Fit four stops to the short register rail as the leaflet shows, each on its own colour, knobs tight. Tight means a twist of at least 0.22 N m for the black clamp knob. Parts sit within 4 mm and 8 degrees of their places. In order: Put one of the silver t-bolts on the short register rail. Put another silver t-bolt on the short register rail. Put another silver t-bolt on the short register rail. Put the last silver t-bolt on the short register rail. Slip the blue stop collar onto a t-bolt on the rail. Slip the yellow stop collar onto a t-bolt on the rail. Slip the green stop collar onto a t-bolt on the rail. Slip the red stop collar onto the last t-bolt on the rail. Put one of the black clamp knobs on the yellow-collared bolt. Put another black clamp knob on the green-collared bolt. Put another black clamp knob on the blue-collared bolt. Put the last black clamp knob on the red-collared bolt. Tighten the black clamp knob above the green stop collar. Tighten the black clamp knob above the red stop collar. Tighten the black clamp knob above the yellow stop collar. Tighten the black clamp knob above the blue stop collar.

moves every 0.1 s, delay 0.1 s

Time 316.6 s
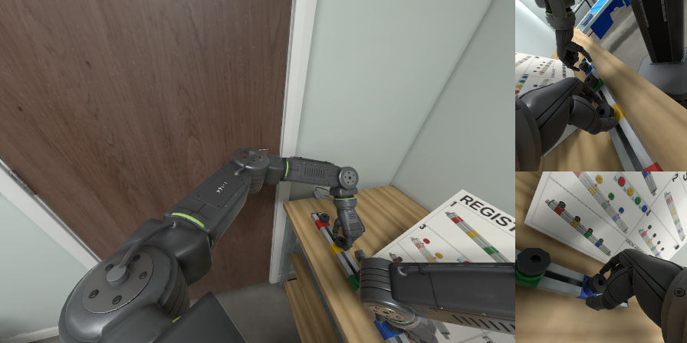C535 R578625281500600500599500488031t513510604i513569605m505536562r492534555l482533550e589527245 L568625330501600500481501598020t519482604i512437605m506463553r492466548l482465543e495564340

Lt496507500i501494500m500501506r500501503l500502504
Lt496504500i501498500m500501506r500500505l500501502
Lt496501500i500501500m500500505l501502503
hold
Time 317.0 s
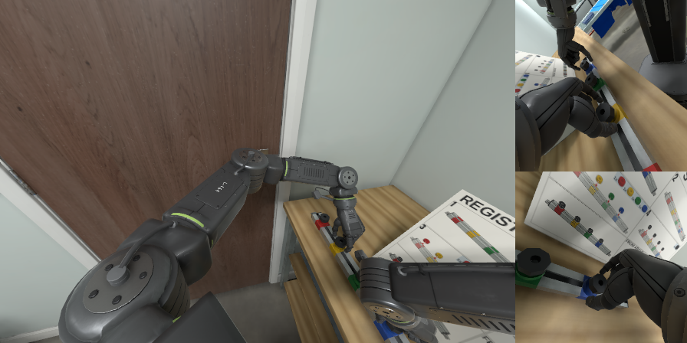C535 R578625281500600500599500488031t513510604i513569605m505536562r492534555l482533550e589527245 L568625330501600499480501598029t514489604i513431605m506464560r492466553l482467547e495564340

Lr500500502l501501502
L500499499500489500500t499499500i500501500
L500499499500468500500l500500501
L499499499500448501500l500500501e460488512
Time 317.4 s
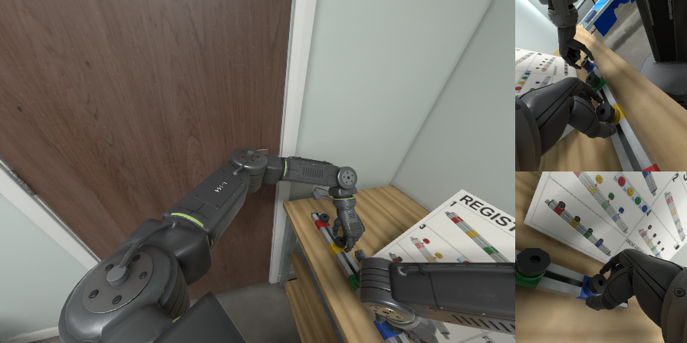C535 R578625281500600500599500488031t513510604i513569605m505536562r492534555l482533550e589527245 L568625330500600499473501596028t513489604i513432605m505464562r492466555l482468549e494564340

L499499499500437500500
L499498498500437500500
L500498497499442499500e479463502
L500498497499448498500
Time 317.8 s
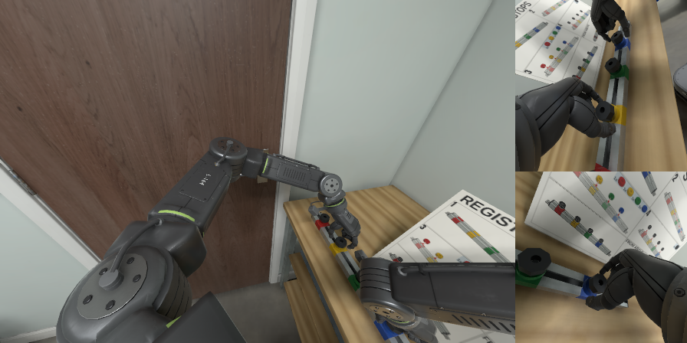C535 R578624281500600500599500488031t513510604i513569605m505536562r492534555l482533550e589527245 L568625330499600501414499550028t512488604i513433605m505464562r492466555l482468550e480555344

L500498497499462498500t500494500i500506500
Lt500488500i500512500e502480497
L499498498i500512500
L499499499499499500500t500489500i500508500e498508502
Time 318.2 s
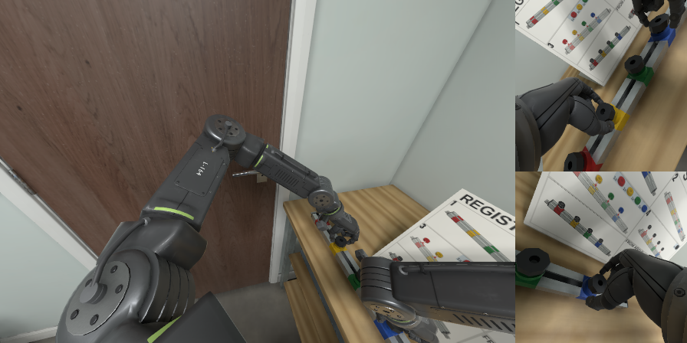C535 R578624281500600500599500488031t513510604i513569605m505536562r492534555l482533550e589527245 L568624330501600500402501520017t512481605i512440606m506464562r492466555l482468550e480545343

L499499499500502500500t501495499i501508498e498509502
Lt502482494i503521493m500500498r500500498l500499499e497509502
L500499499500502500500t503471488i505532486m500500497l501500498
L500499499500502500500t504470487i506533485r500500497
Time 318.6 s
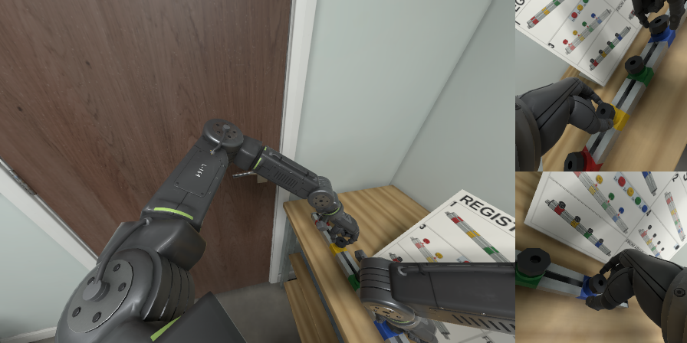C535 R578625281500600500599500488031t513510604i513569605m505536562r492534555l482533550e589527245 L568624330500600500402501521015t513479604i512441606m506464561r492466554l482467549e479547344

L500499499500512500500t504468486i506534484m500500497l501500498
L499499498501528500500m500500497r500500498l500500498
L499499498500542500500r500500498l500500498
L499500498500549500500t501468486m500500497r500500498l500500498
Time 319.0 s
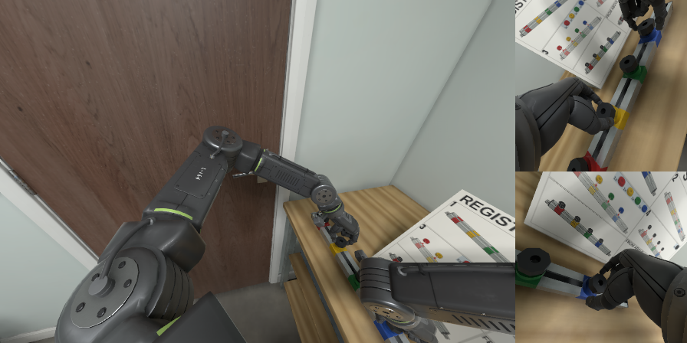C535 R578625281500600500599500488031t513510604i513569605m505536562r492534555l482533550e589527245 L568625330500600500411500545013t517478604i512441605m506464557r492467551l483467546e479555344

L499499497499542499500t498469487r500500498
L498499496499527499500t494470487m500500498r500500498l500499498
Le509503498
L498499497t491470487m500499498r500499498
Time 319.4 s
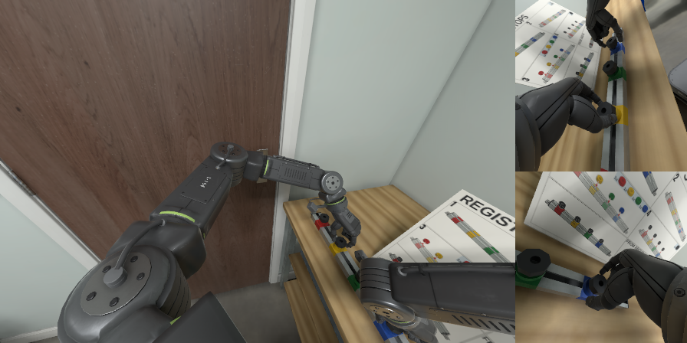C535 R578625281500600500599500488031t513510604i513569605m505536562r492534555l482533550e588527245 L568625330501600499432501574013t522477604i512441605m506464555r492467549l482467544e482562343

hold
Lt490470487i507535484l500499499
L498499497500502501500
L498499497500509501500t488470487r499499499
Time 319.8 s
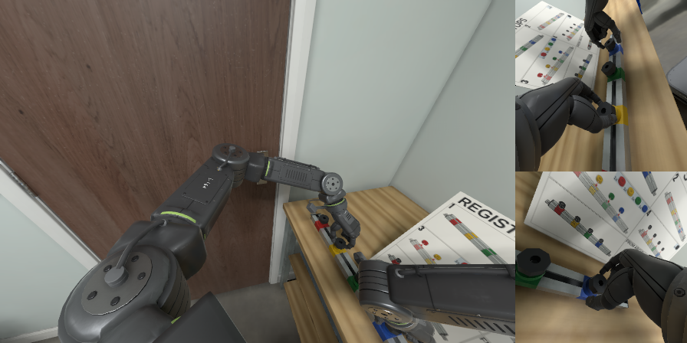C535 R578626281500600500599500488031t513510604i513569605m505536562r492534555l482533550e589528246 L568626330501600499433501574013t521477604i512441605m506463553r492466548l482466543e483563343

L498499497500514500500
L498499497501514500500
L499499498t494478492i505527490r500499500
Lt497494499i502508499r501500500
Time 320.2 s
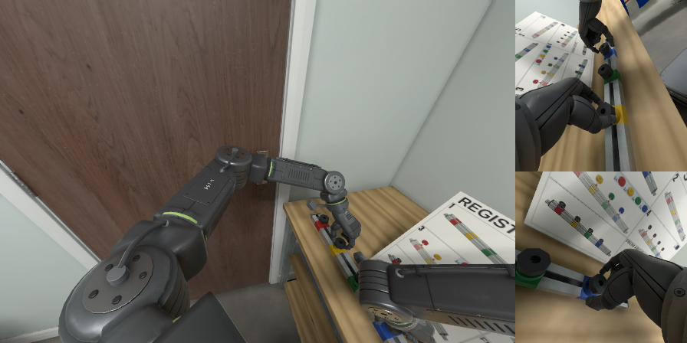C535 R578626281500600500599500488031t513510604i513569605m505536562r492534555l482533550e589528246 L568626330501600499443501582013t520478604i512441606m506463553r491465547l482465543e485564343

Lt500501500i500499500
L498500498500500501500t499501500i500499500r500501500
Lt499502500i500499500
L500500499t499502500i500499500
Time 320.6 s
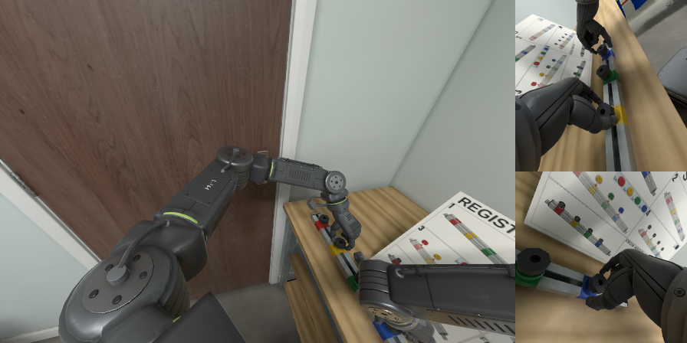C535 R578626281500600500599500488031t513510604i513569605m505536562r492534555l482533550e589528246 L568626330500600499443501582017t521480604i512438606m506463553r492466547l482465543e486564343

Lt498507500i500495499m500500502r500500501l500500501
Lt496510500i501491499m500500505r500500505l500501503
Lt494508500i501493499r500500504l501502503
Li501498500m500500505l500501504
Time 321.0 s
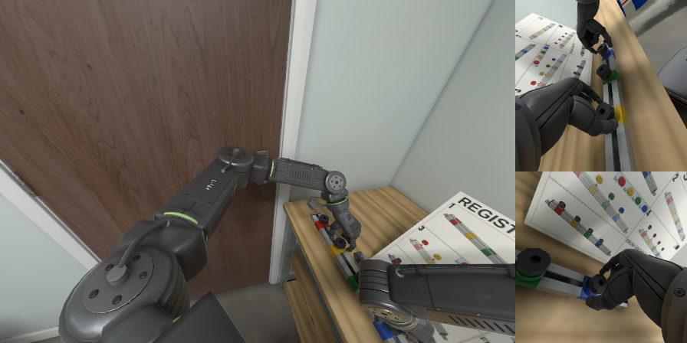C535 R578626281500600500599500488031t513510604i513569605m505536562r492534555l482533550e589528246 L568626330500600499443501582029t517488604i512430605m506463557r492466551l482466545e486564343

Lt496502500m500500504r500500502
Lm500501504l500500503
Lr500500502
L500499498r500500502
